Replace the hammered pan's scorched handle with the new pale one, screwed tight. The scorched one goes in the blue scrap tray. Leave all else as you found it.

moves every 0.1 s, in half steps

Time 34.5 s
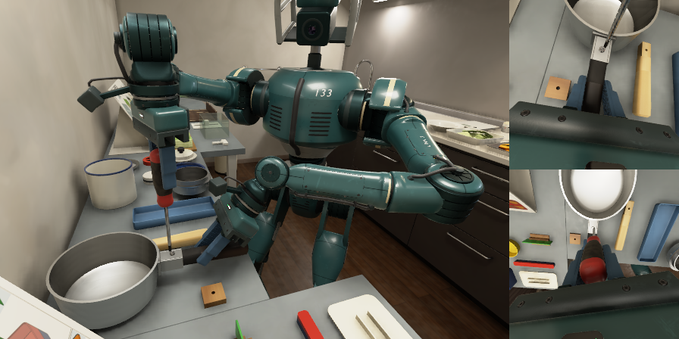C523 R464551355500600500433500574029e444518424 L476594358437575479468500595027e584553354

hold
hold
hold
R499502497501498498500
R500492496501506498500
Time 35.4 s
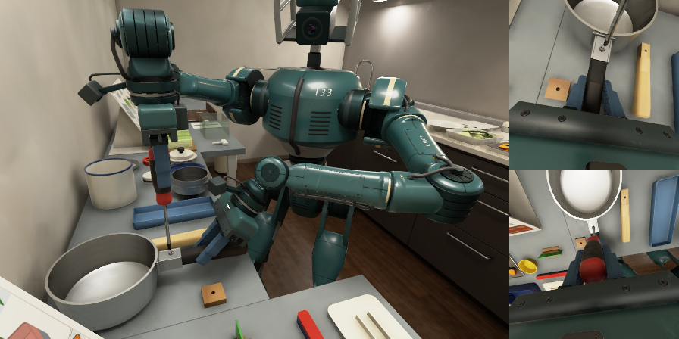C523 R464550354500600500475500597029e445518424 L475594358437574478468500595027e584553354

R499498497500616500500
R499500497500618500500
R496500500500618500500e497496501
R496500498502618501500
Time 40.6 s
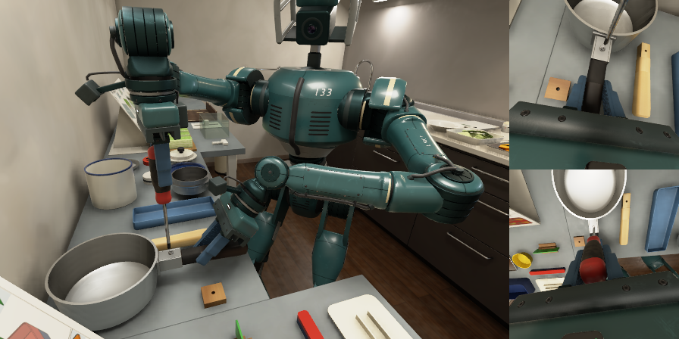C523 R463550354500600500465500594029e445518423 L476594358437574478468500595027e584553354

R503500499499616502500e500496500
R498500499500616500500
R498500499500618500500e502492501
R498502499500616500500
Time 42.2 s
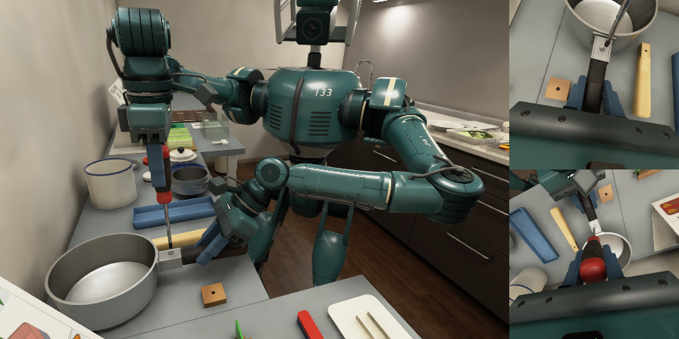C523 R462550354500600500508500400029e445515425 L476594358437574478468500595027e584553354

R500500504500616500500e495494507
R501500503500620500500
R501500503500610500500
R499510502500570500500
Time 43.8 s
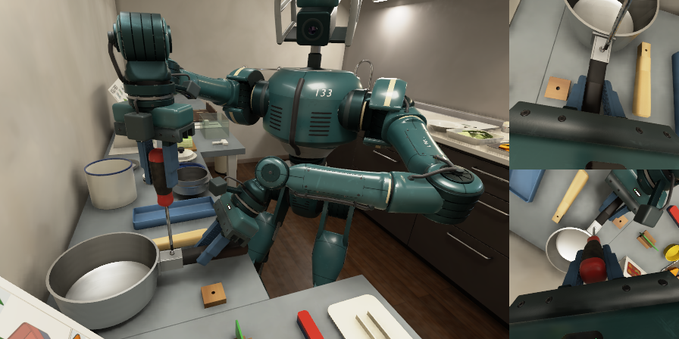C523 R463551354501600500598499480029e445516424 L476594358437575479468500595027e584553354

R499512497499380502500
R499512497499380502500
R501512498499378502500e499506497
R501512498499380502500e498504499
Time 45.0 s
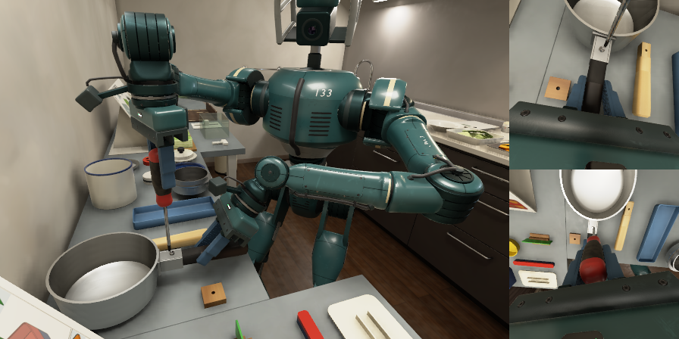C523 R463551355500600500433500574029e445519424 L476594358437575478467500595027e584553354

hold
hold
hold
R501500498e500492500
R499490497501506498500
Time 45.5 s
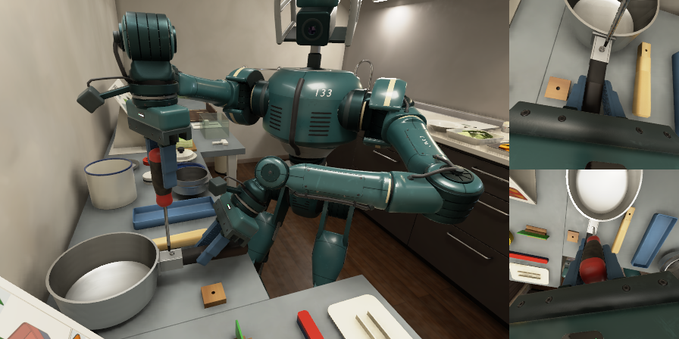C523 R463551355499600500429500570029e444519424 L476594358437575479468500595027e584553354

R502490496501546498500
R501494498500590500500
R503498499499612502500
R500500500499618502500e500496500
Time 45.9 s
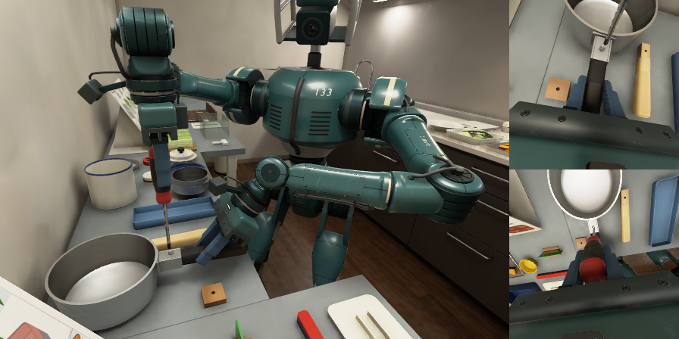C523 R463550354500600500474500597029e445518424 L476594358437574478468500595027e584553354

R500500496502618501500
R499498497500616500500e504490500
R496500498500618500500
R494500499500618500500
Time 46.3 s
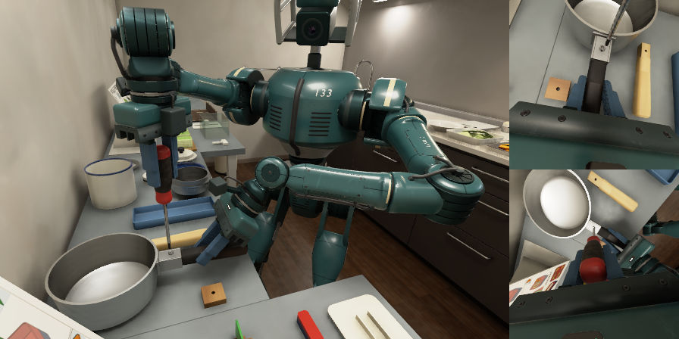C523 R463550354500600500547500588029e446517424 L476594358437574479468500595027e584553354

R496498498500618500500
R498498499500616500500e500494500
R497500501500618500500
R497500503500618500500
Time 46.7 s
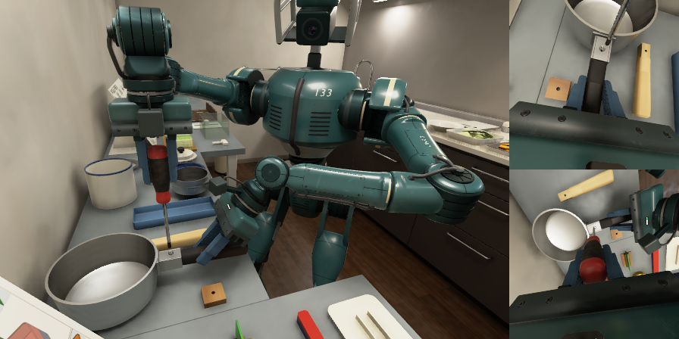C523 R463549354500600500597500523029e446516424 L476594358437574478468500595027e584553354

R497500501502618501500e501494503
R498500499502618501500
R499500502500618500500
R498500504500618500500
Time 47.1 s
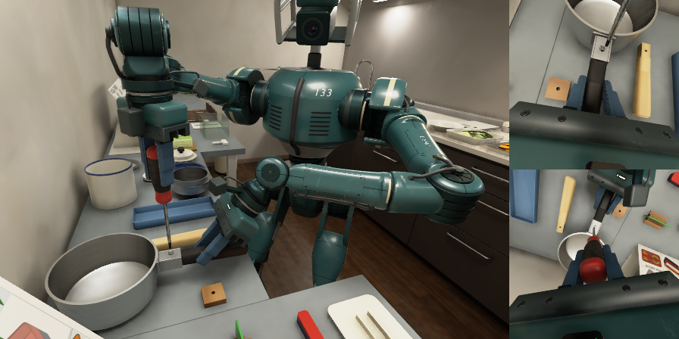C523 R462550354500600500574500432029e445516424 L476594358437574478468500595027e584553354

R498498505500618500500e495492507
R500500504500618500500
R505500504499616502500
R503500503500616500500
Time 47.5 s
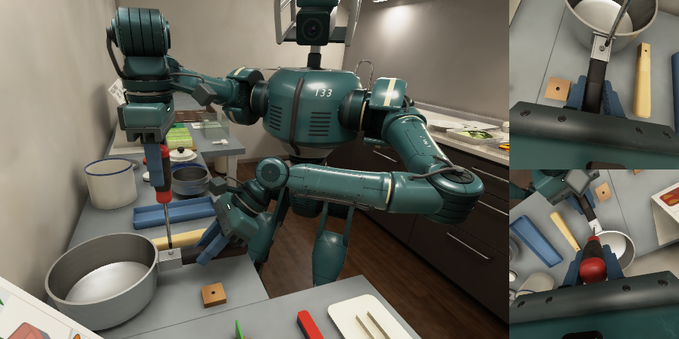C523 R462550355500600500498500400029e444515425 L476594358437574478468500595027e584553354

R501498503500618500500e499490502
R501500503500610500500
R502510501500572500500
R502522501500520500500
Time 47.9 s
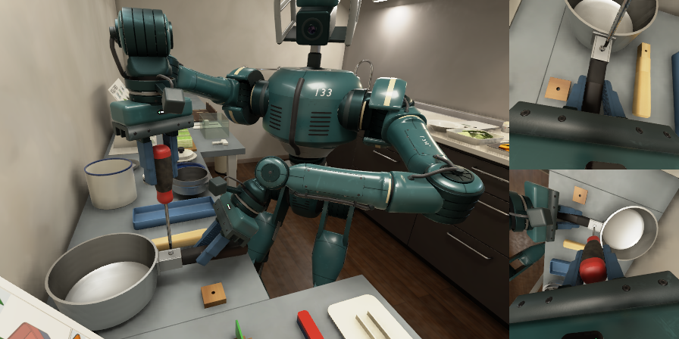C523 R463550355500600500432500427029e444514426 L476594358437574478468500595027e584553354

R498518499500458500500
R496512498499408502500
R493512495500384500500e502506496
R495512496500382500500e502502496
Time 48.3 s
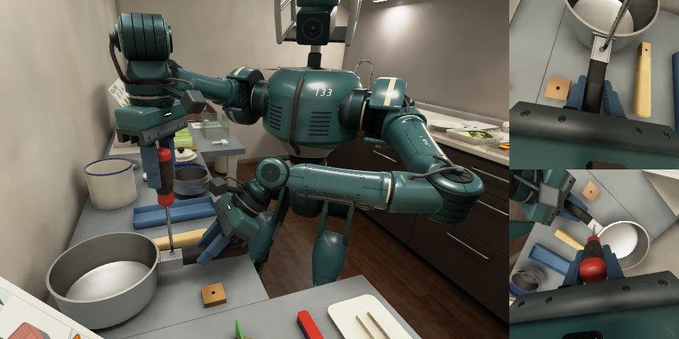C523 R462551355501600500477500403029e444515426 L476594358437575478468500595027e584553354

R497510497499382502500
R497510497499380502500
R500512496501380503500
R500512496501378503500e505506493
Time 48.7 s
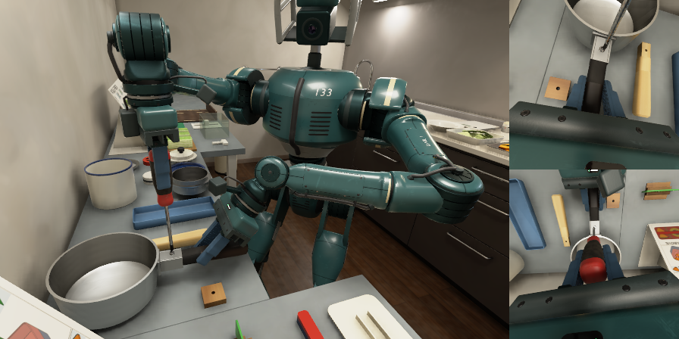C523 R462551354501600499558499418029e444516425 L476594358437575478468500595027e584553354

R498512495502378501500e506502496
R497512497502380501500
R501512498501382503500
R500512500499380502500
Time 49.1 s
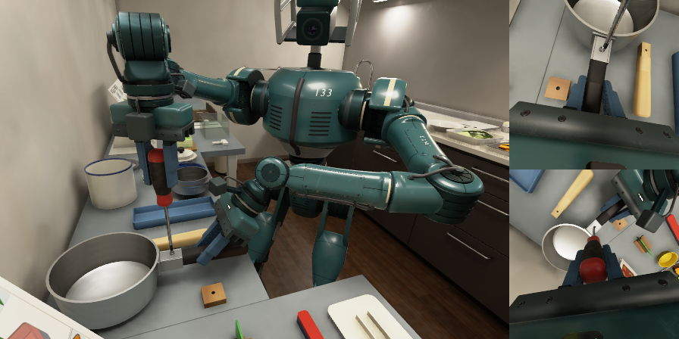C523 R463551354501600499600499491029e445517424 L476594358437575479468500595027e584553354

R503512499501380503500
R500512500501380503500e501504498
R500512500501380503500e500500500
R497512501500380500500e496506500
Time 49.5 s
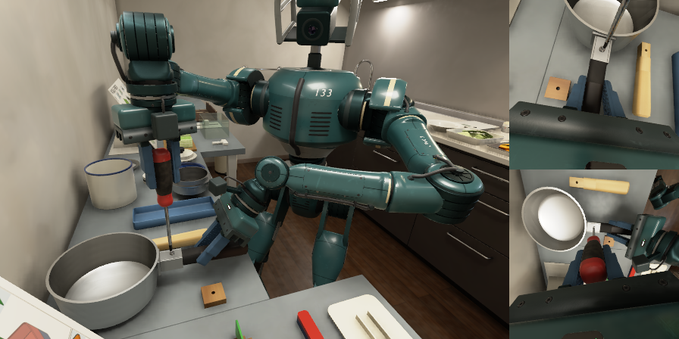C523 R463551354500600499573500569029e445517424 L476594358437575479468500595027e584553354

R497512501500378500500e496510498
R499512502499382502500e496506498
R499512502499382502500e496508500
R499512502499378502500e496506500
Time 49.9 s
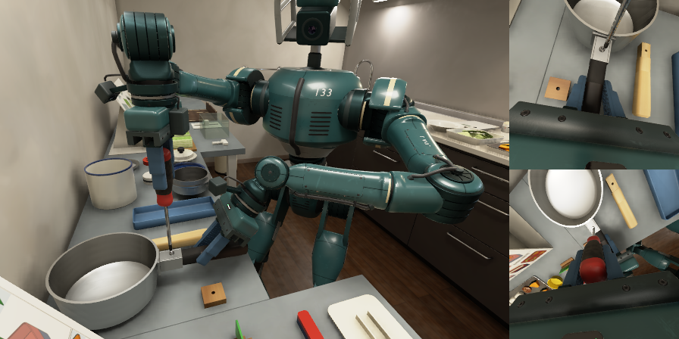C523 R464551354501600500495500600029e445518424 L476594358437575478468500595027e584553354

R498512499500380500500e497506501
R498512499500388500500
R496512498498428499500
R500512500497470501500
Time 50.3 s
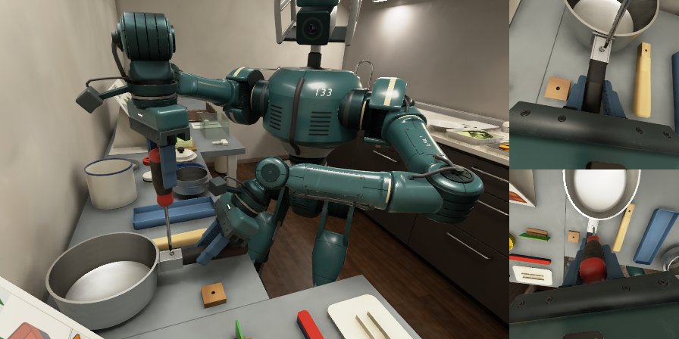C523 R464551355500600501433500574029e445518424 L476594358437575478468500595027e584553354

hold
hold
R497500497
R498490495500506500500
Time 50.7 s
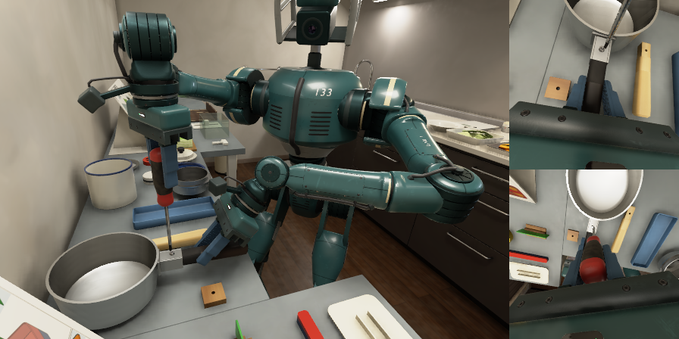C523 R463551355500600500429500570029e444518424 L476594358437575478468500595027e584553354

R500490496500546500500
R502492496500590500500
R499498497500612500500e502492501
R498500499500618500500
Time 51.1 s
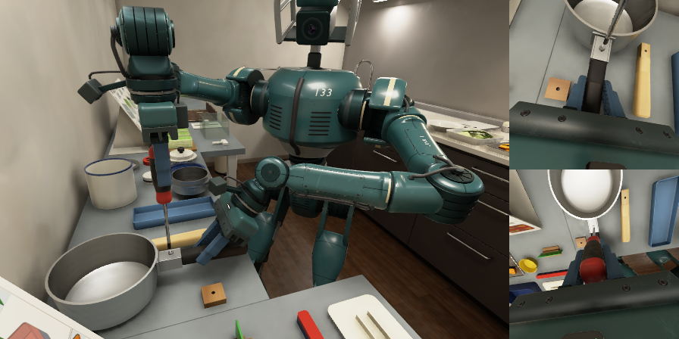C523 R464550354500600500474500597029e445517424 L476594358437574478468500595027e584553354

R496498498500620500500
R500500496502618501500
R499500497502616501500e505494498
R497500497502618501500
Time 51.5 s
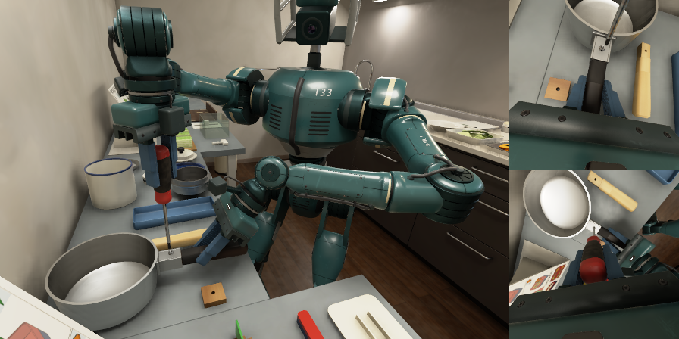C523 R463550354500600500557500582029e446517423 L476594358437574478468500595027e584553354

R497498501499616502500
R499500502499618502500e497498503
R497500501500618500500
R497498501500618500500e498494504
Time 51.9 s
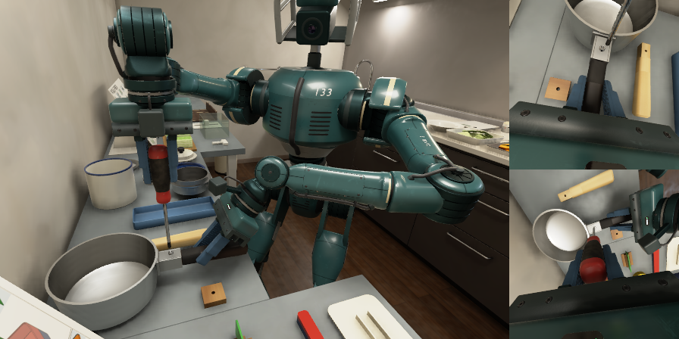C523 R463549354500600500599500512029e446516424 L476594358437574478468500595027e584553354

R497500503500618500500
R497500503500616500500
R498500504500618500500e498492504
R500500500502618501500
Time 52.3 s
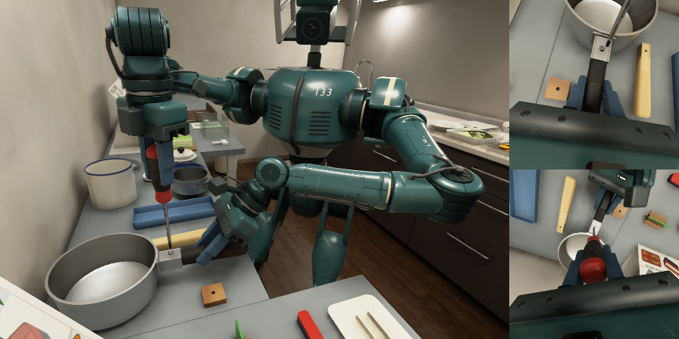C523 R462550354500600500581500441029e445515424 L476594358437574478468500595027e584553354

R501498503500618500500
R501500503500616500500
R498500504500618500500e495492507
R500500504500618500500
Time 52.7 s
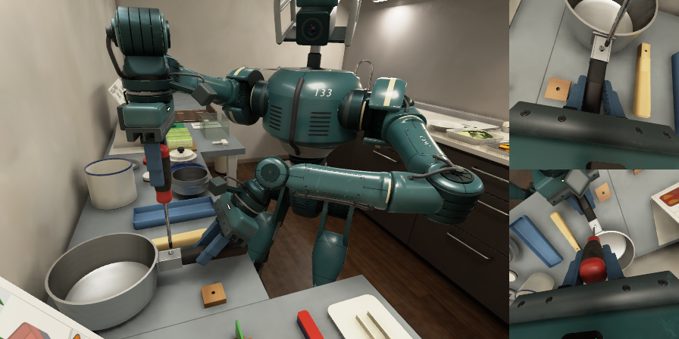C523 R462550355500600500497500400029e445514425 L476594358437574478468500595027e584553354

R505498504499618502500
R503502503500610500500
R502510501500570500500
R500520500500520500500
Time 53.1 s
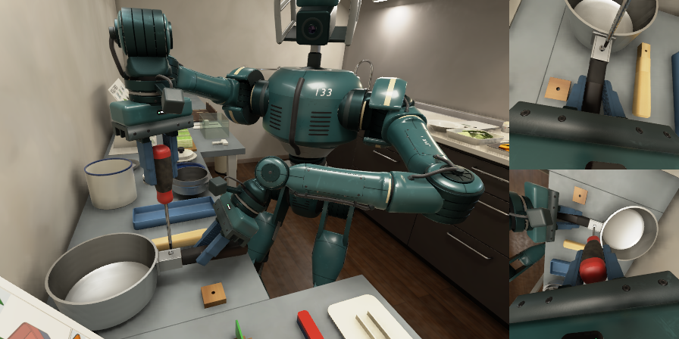C523 R462550355500600500432500427029e444514426 L476594358437574478468500595027e584553354

R498516499500456500500e498502499
R495512498500410500500
R493510495500386500500
R495510496499382502500
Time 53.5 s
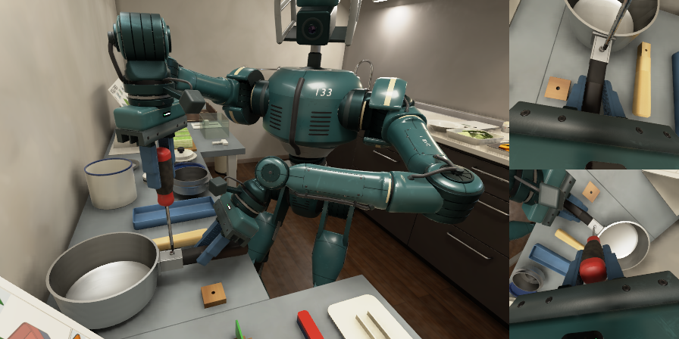C523 R462551355501600500477500403029e444515426 L476594358437575478468500595027e584553354

R497510497499380502500e502506496
R497510497499382502500e502504496
R497510497499380502500e502504495
R497510497499380502500e501510494
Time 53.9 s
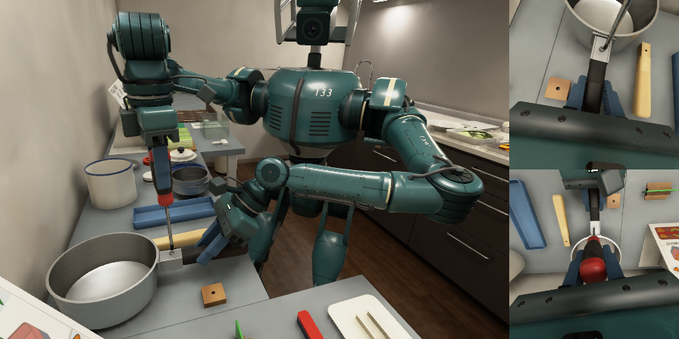C523 R462551354501600499557499418029e444516425 L476594358437575478468500595027e584553354

R500510496501378503500e504506495
R500512496501380503500e504506495
R499512497499380502500e500508496
R499512497499380502500e499510497
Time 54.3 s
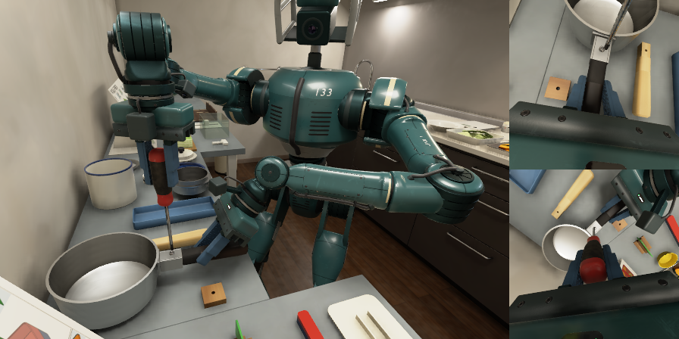C523 R463551354501600500600499491029e445517424 L476594358437575479468500595027e584553354

R499510497499382502500e501506498
R499510497499380502500e501506498
R499510497499380502500e500504500
R501510498499380502500e500504500
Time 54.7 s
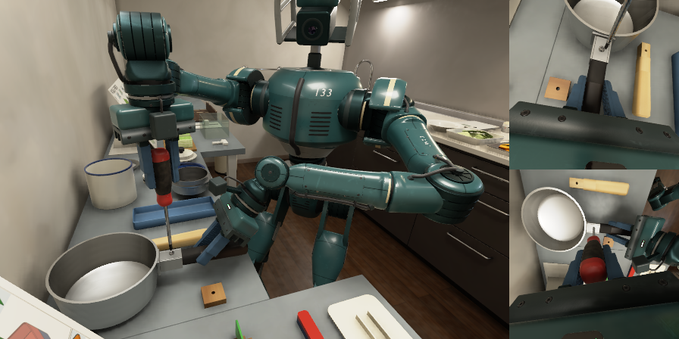C523 R463551354501600500572499569029e445517424 L476594358437575478468500595027e584553354

R503510499499380502500
R500510500498380499500
R501510503498380499500
R501510503500380500500e494504504
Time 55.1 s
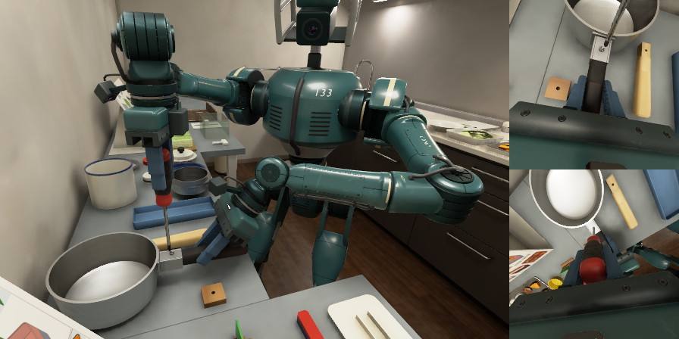C523 R463551354500600500496500600029e445518424 L476594358437575479468500595027e584553354

R501510503500378500500e495504502
R500510500501388498500e495508502
R500510500501426498500e497506501
R501510498501470498500
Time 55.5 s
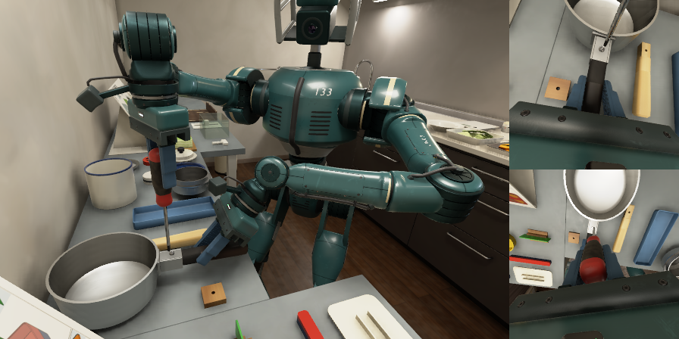C523 R463551355499600500431499572029e444518424 L476594358437575478468500595027e584553354

hold
hold
hold
R505500498
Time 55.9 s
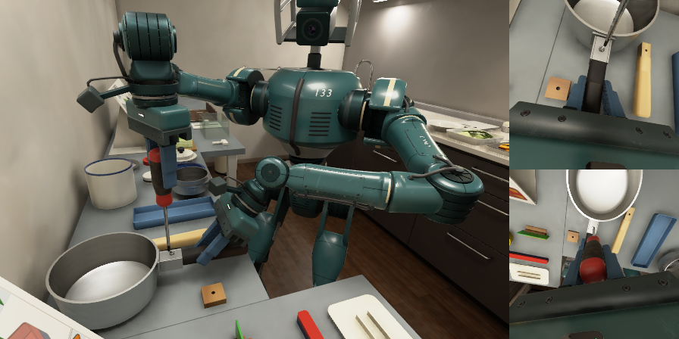C523 R463551355499600500429499570029e445518424 L476594358437575479468500595027e584553354

R511492496501506498500
R510492498499546497500
R504496495500590500500
R500498496500612500500
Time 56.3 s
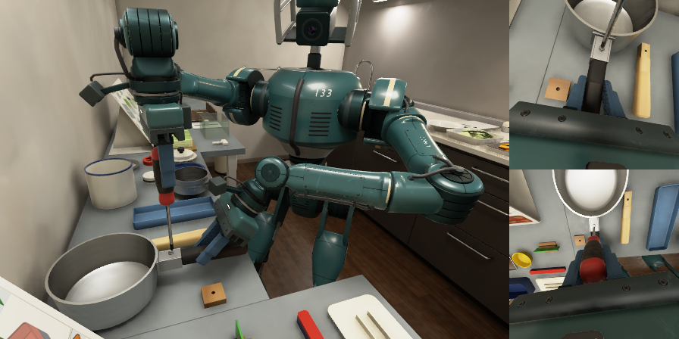C523 R465550354500600500455500590029e446518423 L476594358437574478468500595027e584553354

R502500496500616500500e503490497
R502500495501616503500
R498498495502618501500
R497498497500618500500
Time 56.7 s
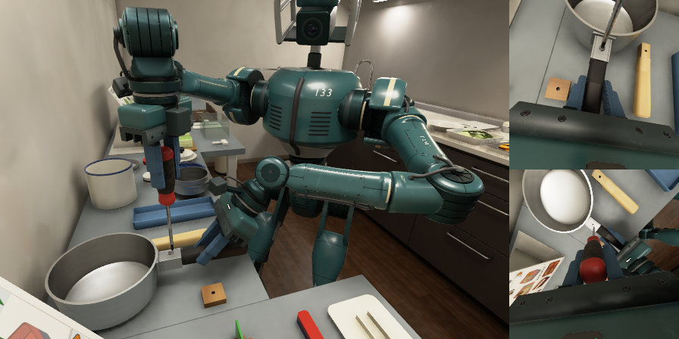C523 R465550353500600500548500588029e447516422 L476594358437574478468500595027e584553354

R495500498500618500500
R495500498500618500500e500496500
R496500498500618500500
R497498501499616502500
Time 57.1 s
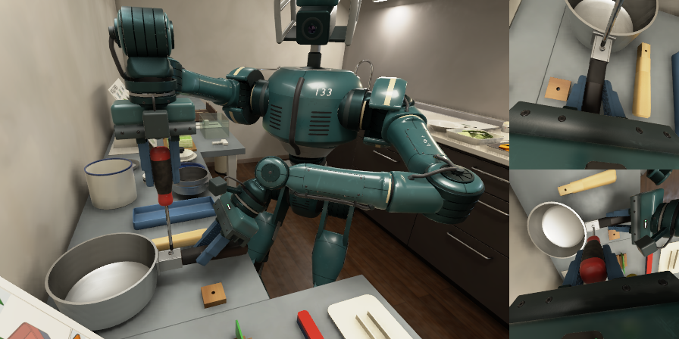C523 R464550352500600500598500522029e447516423 L476594358437574478468500595027e584553354

R496500500502616501500e501496503
R496500498502618501500
R495500502500618500500
R496500505500618500500e492496508
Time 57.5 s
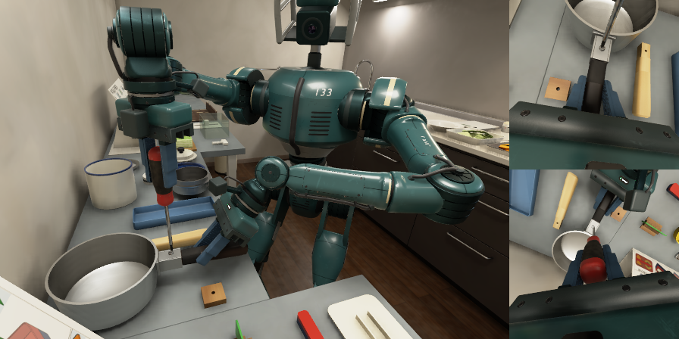C523 R463550353500600500580500441029e447516423 L476594358437574479468500595027e584553354

R496500505500618500500
R499498506500618500500
R499500506500618500500e493494506
R499500506500616500500
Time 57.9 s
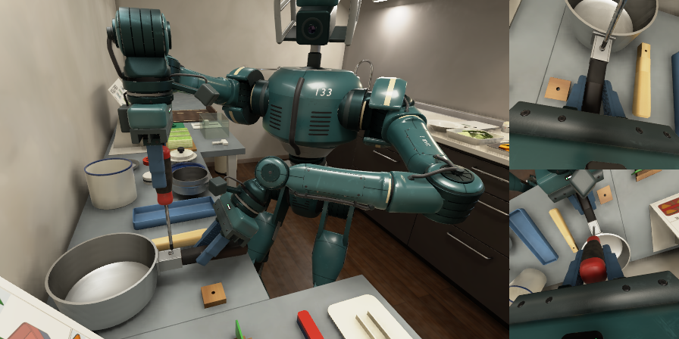C523 R463550354500600500518500402029e445515424 L476594358437574478468500595027e584553354

R501500503502616501500
R504498502502618501500e503490503
R503500503500610500500
R503498503499570502500
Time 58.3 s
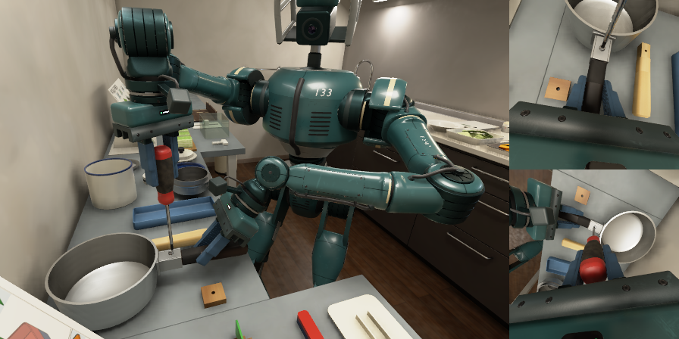C523 R463550355500600500434500425029e445513425 L476594358437574478468500595027e584553354

hold
R500500500500504500500
hold
hold
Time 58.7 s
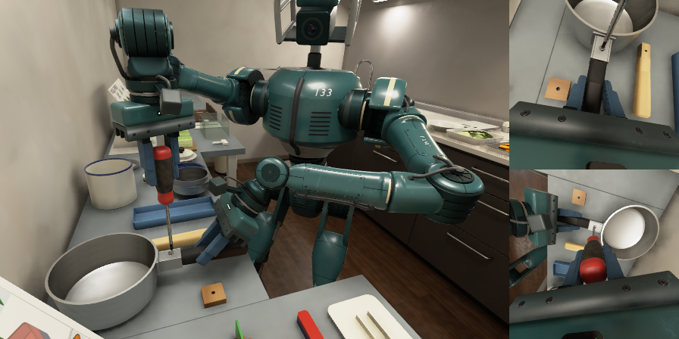C523 R463550355500600500430500428029e445513425 L476594358437574478468500595027e584553354

R498504499
R496510500
R496516500
R498516499500494500500
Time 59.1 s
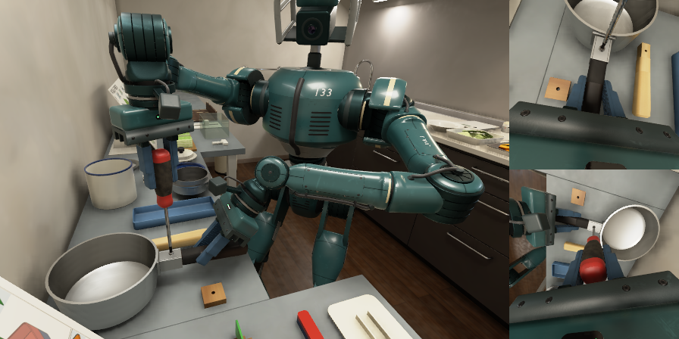C523 R462551355500600500431500428029e444514426 L476594358437574478468500595027e584553354

R498516499500462500500
R495514498500424500500
R493510495500406500500
R496510494501402503500
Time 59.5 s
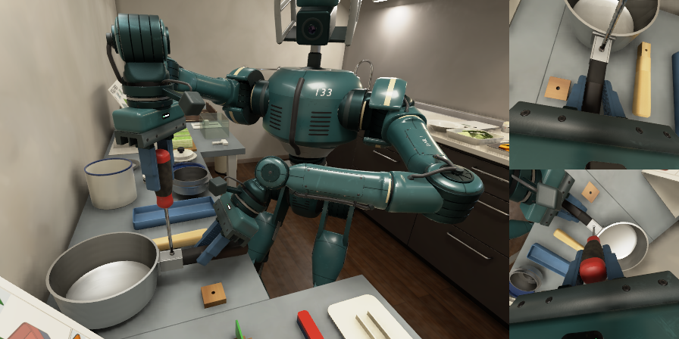C523 R462551354501600500477500403029e444516425 L476594358437575478468500595027e584553354

R496510494499400502500
R498510495499400502500
R496508494500400500500
R500508496499402502500
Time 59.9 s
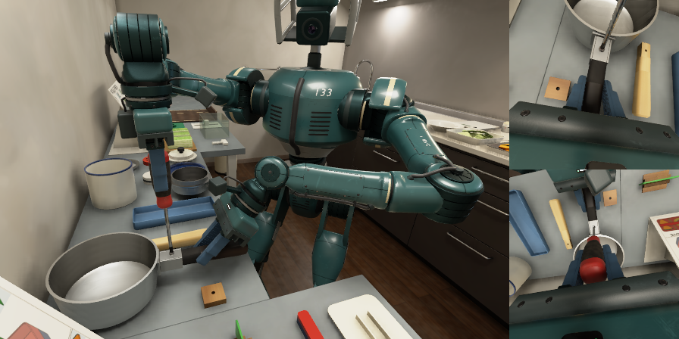C523 R462551353501600500546499411029e445517424 L476594358437575478468500595027e584553354

R500508496499400502500
R502510496499400502500
R500510496500402500500
R502508496500400500500
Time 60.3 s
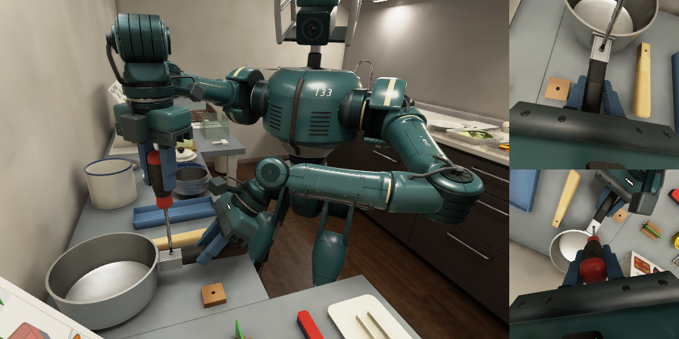C523 R463552353501600500593499463029e446518423 L476594358437575478468500595027e584553354

R502508496500400500500
R503508497499400502500
R505508498499402502500
R504508500499400502500
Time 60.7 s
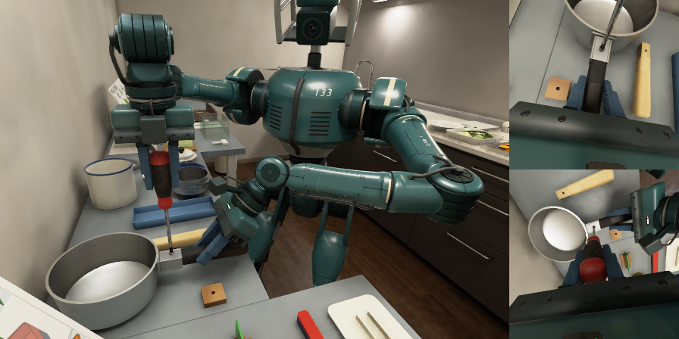C523 R464552353500600500594500533029e447519422 L476594358437575478468500595027e584553354

R503510499500400500500
R502508501500400500500
R502508501500400500500
R502510501500402500500
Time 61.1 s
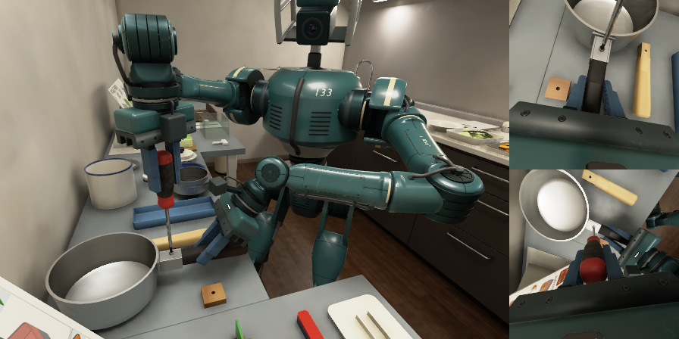C523 R464552353500600500550500587029e447520422 L476594358437575478468500595027e584553354

R502510501500402500500
R498508504498400499500
R498508505498400499500
R499510502500400500500
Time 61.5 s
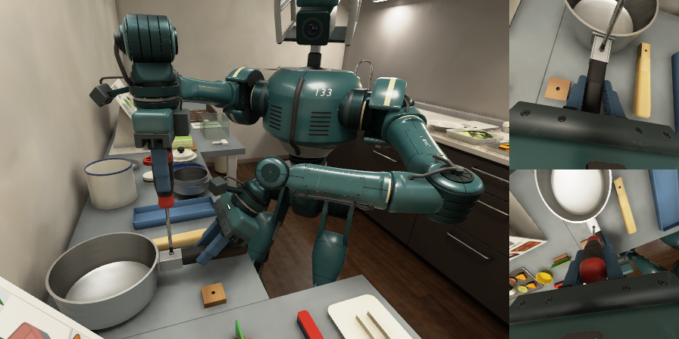C523 R464552354500600499481501598029e445522422 L476594358437575478468500595027e584553354

R497510501500402500500
R497510503500400500500
R497508501500424500500
R498508499500464500500
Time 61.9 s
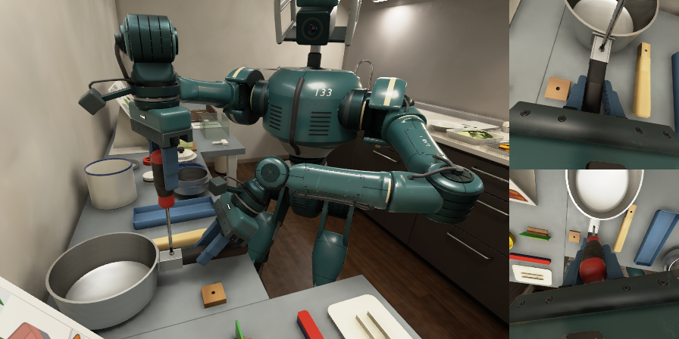C523 R464552354500600500431500573029e445522422 L476594358437575478468500595027e584553354

hold
hold
R500500500
R498494499
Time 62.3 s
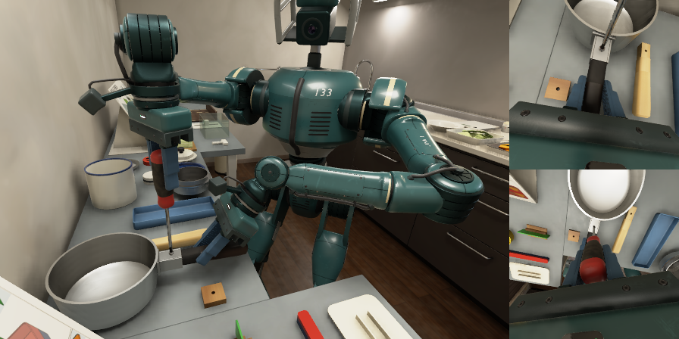C523 R464551354500600500429500570029e445522422 L476594358437575478468500595027e584553354

R500488500500506500500e501480503
R503488499500546500500e503462508
R500494496500592500500e504468506
R500498496500614500500
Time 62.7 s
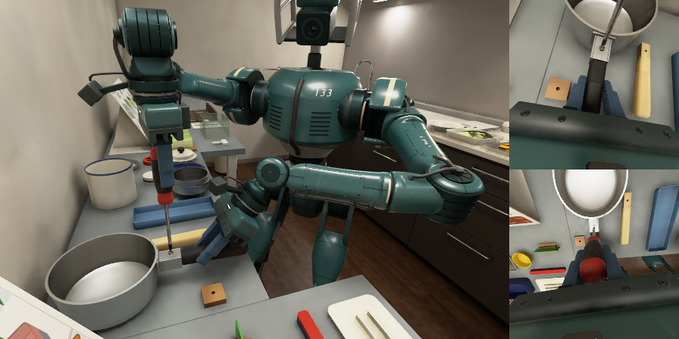C523 R464550354500600500455500589029e446517423 L476594358437574478468500595027e584553354

R500500496500616500500
R500500496500618500500
R499500493502618501500e508496497
R498500495502618501500
